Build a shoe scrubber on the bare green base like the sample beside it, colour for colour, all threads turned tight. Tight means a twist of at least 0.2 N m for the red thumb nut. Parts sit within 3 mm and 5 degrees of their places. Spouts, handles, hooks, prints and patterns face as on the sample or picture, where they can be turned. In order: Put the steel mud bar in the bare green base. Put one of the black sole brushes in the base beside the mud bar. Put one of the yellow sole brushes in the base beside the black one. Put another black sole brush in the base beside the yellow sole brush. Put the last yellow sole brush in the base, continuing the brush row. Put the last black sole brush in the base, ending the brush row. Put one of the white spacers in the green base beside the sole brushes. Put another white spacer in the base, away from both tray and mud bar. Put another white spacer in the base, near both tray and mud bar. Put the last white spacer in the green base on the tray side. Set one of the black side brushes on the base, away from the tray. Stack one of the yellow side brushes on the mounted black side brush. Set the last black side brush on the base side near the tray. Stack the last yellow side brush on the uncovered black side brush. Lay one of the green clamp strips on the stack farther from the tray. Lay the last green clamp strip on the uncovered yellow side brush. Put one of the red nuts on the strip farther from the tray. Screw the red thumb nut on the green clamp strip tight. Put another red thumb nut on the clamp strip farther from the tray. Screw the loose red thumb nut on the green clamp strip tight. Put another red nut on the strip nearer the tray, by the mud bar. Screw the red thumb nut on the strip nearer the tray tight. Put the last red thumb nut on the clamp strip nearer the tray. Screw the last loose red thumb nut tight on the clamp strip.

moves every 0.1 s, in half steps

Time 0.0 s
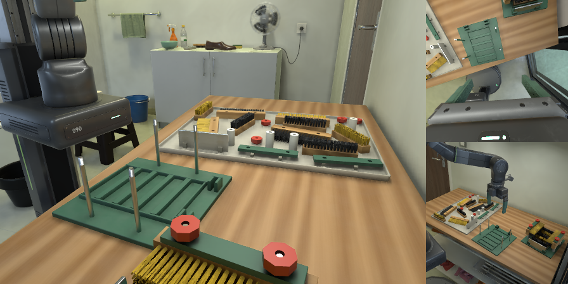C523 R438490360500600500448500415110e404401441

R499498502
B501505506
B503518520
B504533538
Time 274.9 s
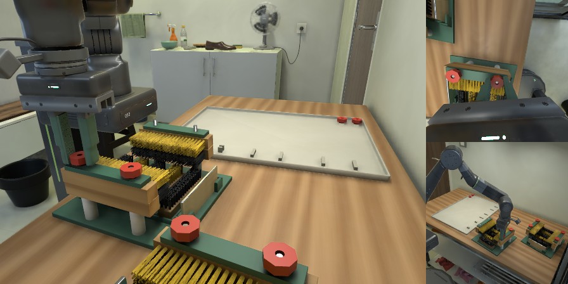C523 R447545349500600500403500525026e436428420

R498498499500604500500
R498498499500604500500
R498498499500602500500
R497498501500602500500
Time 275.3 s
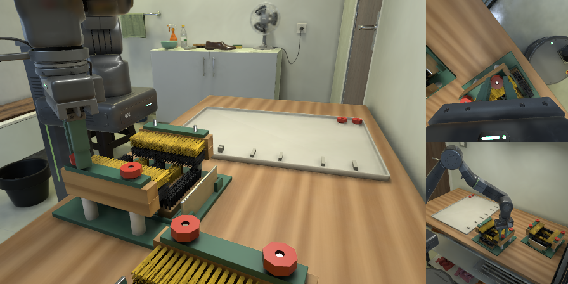C523 R447545349500600500449500586026e436428420

R497498501500602500500
R497498501500602500500
R497498501500604500500
R497498501500604500500
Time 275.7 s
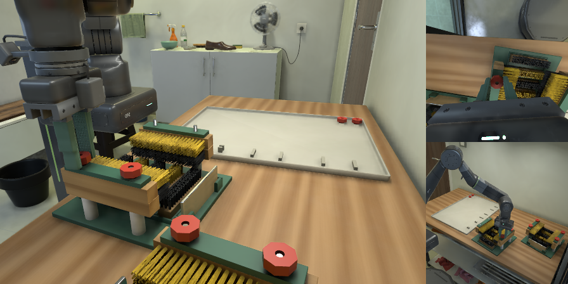C523 R447545349500600500525500597026e436428420

R497498501500602500500
R497498501500594500500
R497498501500560500500
hold
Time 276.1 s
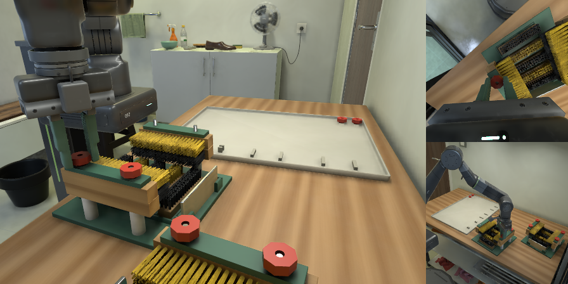C523 R447545349500600500578500562026e436428420

hold
hold
R499498502500500500511
hold
hold
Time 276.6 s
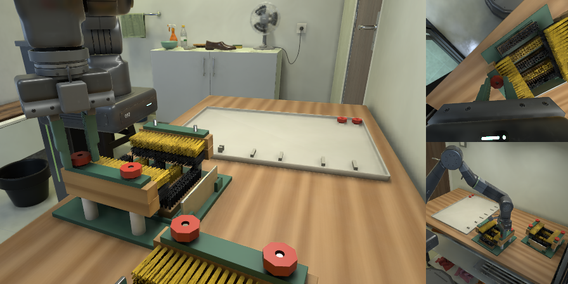C523 R447545349500600500579500561036e436428420

hold
R498498504
hold
hold
R499498502500456500500
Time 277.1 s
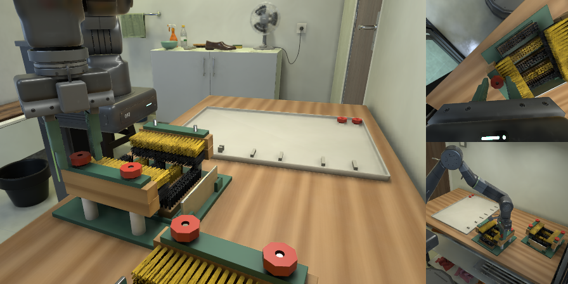C523 R447545349500600500576500564037e436428420

R499498502500412500500
R499498502500398500500
R499498502500398500500
R499498502501398498500
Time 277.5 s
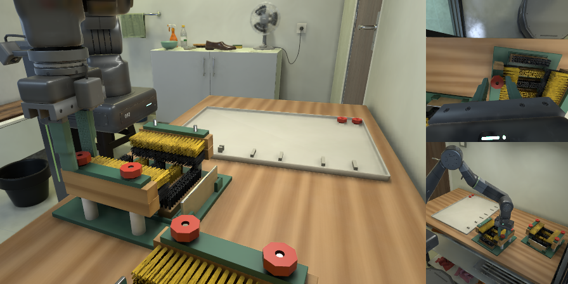C523 R447545349500600500510500600037e436428420

R499498502501396498500
R499498502498396499500
R499498502498398499500
R499498502500398500500
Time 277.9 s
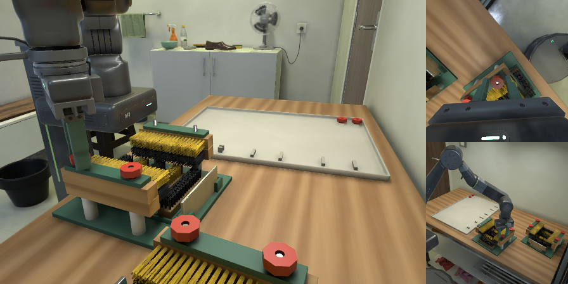C523 R447545349500600500436500577037e436428420

R499498502500398500500
R501498503500398500500
R499498502500398500500
R499498502500396500500
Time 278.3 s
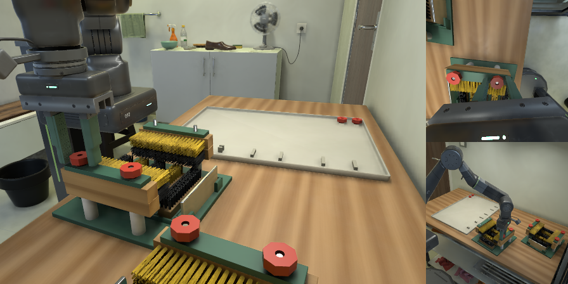C523 R447545349500600500400500510037e436428420

R499498502498396499500
R499498502498398499500
R498498504499398502500
R499498502499398502500
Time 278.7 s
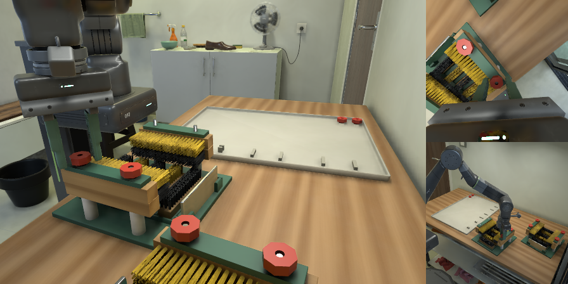C523 R447545349500600500423500436037e436428420

R501498503500398500500
R499498502500398500500
R499498502500396500500
R499498502500396500500
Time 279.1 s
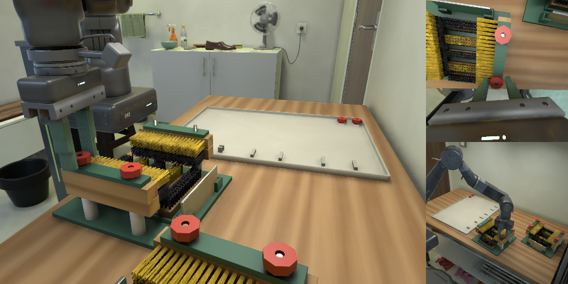C523 R447545349500600500491500400037e436428420

R499500502500398500500
R499498502498398499500
R499498502498398499500
R498498504500398500500
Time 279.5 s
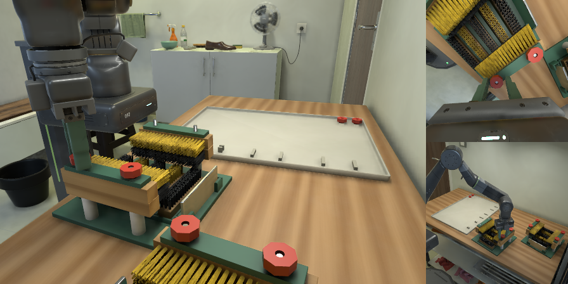C523 R447545349500600500556500417037e436428420

R498498504500398500500
R499498502500396500500
R499498502500404500500
R501498503500442500500
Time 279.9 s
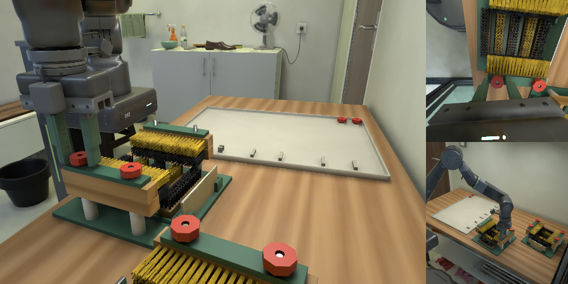C523 R447545349500600500598500479037e436428420

R499498502498480499500
R499498502
R499498502500500500478
hold
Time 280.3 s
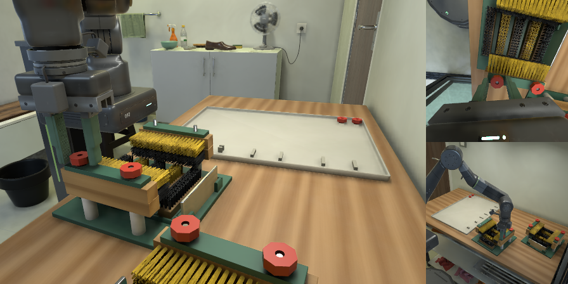C523 R447545349500600500599500488037e436428420

hold
hold
hold
hold
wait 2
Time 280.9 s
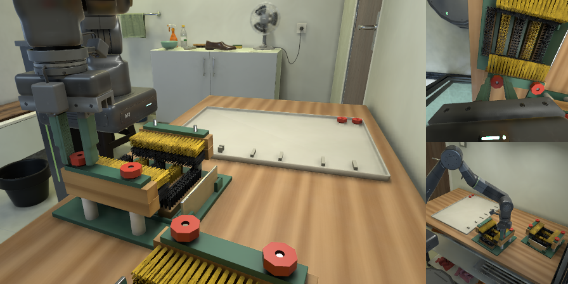C523 R447545349500600500599500488027e436428420

R499498502500544500500
R499498502500588500500
R499498502500602500500
R499498502500602500500
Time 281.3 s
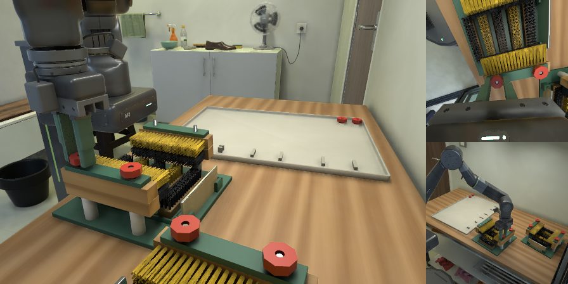C523 R447545349500600500580500439027e436428420

R499498502500602500500
R499498502500602500500
R499498502500602500500
R499498502500604500500
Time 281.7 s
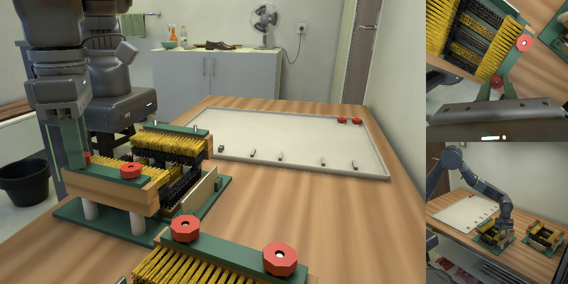C523 R447545349500600500514500401027e436428420

R499498502500604500500
R500498500500602500500
R500498500500602500500
R500498500500602500500
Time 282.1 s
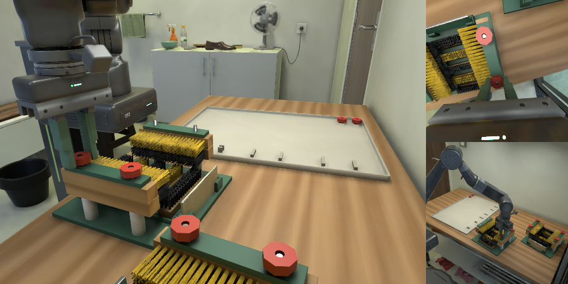C523 R447545349500600500448500415027e436428420

R500498500500602500500
R500498500500604500500
R500498500500604500500
R500498500500602500500
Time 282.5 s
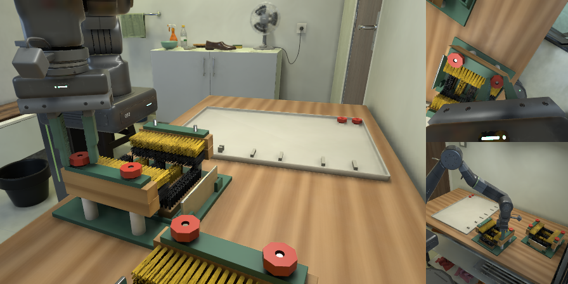C523 R447545349500600500401500486027e436428420

R500498500500602500500
R500498500501602498500
R498498499499604497500
R498498499498604499500
